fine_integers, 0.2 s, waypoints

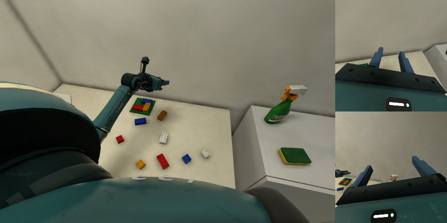R 456 -237 1380, 89 45 -7, 45 -84 30, 110. L 583 389 965, 88 -7 -48, -5 -100 4, 44. Base. Head 33 48. Camera 95 43 1400, 56 37 -74, 55 -84 0
45630,-23680,137970,-20520,-8419,-20630,11000,58298,38921,96535,26458,-358,15679,4421,0,0,0,5766,8364

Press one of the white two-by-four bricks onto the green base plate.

45628,-23683,137970,-20521,-8420,-20630,11000,58620,34310,98572,24087,-2074,17608,4421,1,-1,-7,5783,8361
